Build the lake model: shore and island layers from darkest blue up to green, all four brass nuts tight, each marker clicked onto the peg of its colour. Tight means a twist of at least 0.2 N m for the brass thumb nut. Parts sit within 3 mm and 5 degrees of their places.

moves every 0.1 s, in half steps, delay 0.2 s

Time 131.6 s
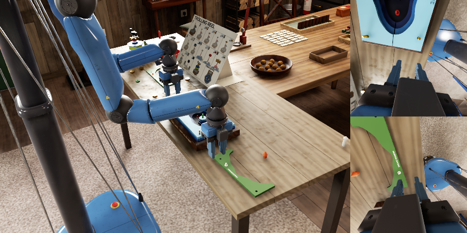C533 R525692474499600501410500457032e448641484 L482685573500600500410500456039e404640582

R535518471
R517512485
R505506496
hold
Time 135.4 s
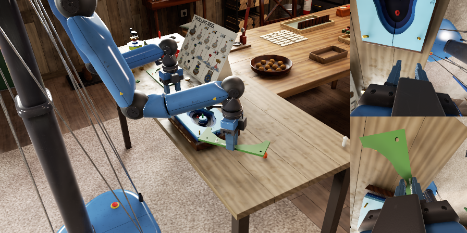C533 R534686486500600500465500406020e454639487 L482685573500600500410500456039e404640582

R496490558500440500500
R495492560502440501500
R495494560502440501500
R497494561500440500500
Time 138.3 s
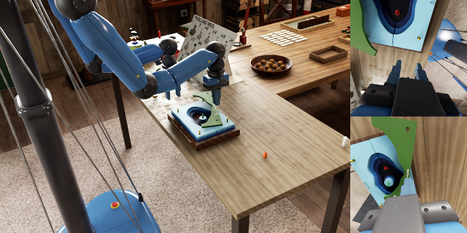C533 R528684552500600500593500538000e461634509 L482685573500600500410500456039e404640582

R492486512500524500500
R491486513500528500500
R494486513500526500500
R494488508500518500500
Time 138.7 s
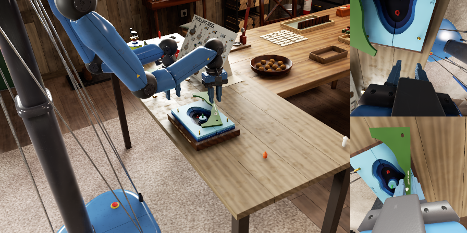C533 R526681554500600500598500521032e461634510 L482685574500600500410500456039e404640582

R495492507500512500500
hold
hold
hold
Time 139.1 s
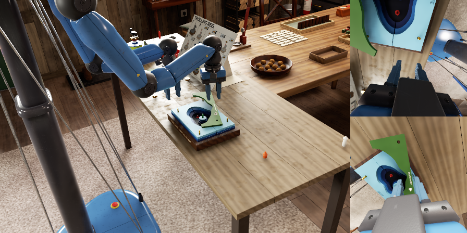C533 R526679556500600500599500511032e461634511 L482685573500600500410500456039e404640582

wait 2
R499512497506502502500
R499526497512502501500
R499532497512500501500
R500530500512500501500
R500524500
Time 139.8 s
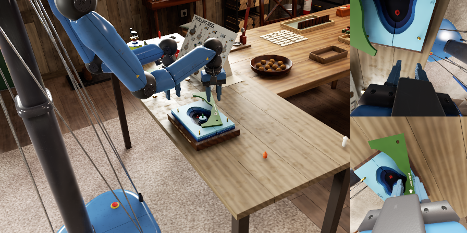C533 R526684556499600506599500511032e460635508 L482685573500600500410500456039e404640582

R500518500
R499516502
R499516502
R499510502
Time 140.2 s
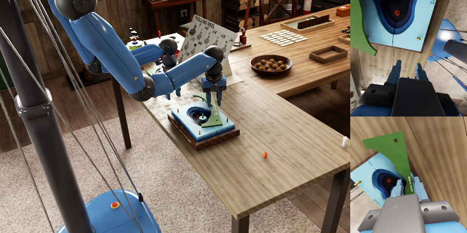C533 R526688556499600509599500510032e459635507 L482685573500600500410500456039e404640582

hold
hold
R500498500502500501468
hold
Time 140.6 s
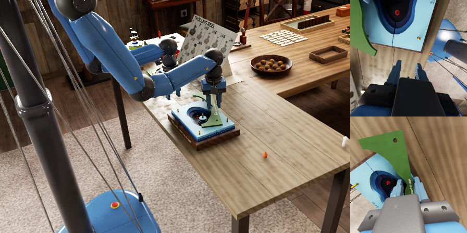C533 R525690556499600509599500510032e459635507 L482685573500600500410500456039e404640582

hold
R500500500
hold
hold
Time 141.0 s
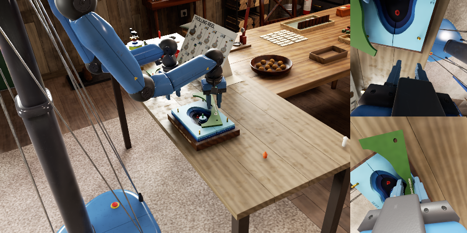C533 R526690556499600510599500510021e459635507 L482685573500600500410500456039e404640582

hold
hold
R500492500
R500484500498500499500
R500478500494500498500
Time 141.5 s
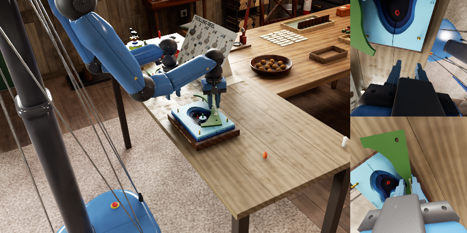C533 R526690556499600510599500510020e459635507 L482685573500600500410500456039e404640582

R499474497491500499500
R499474497488500499500
R499476497488500499500
R499484497493500500500
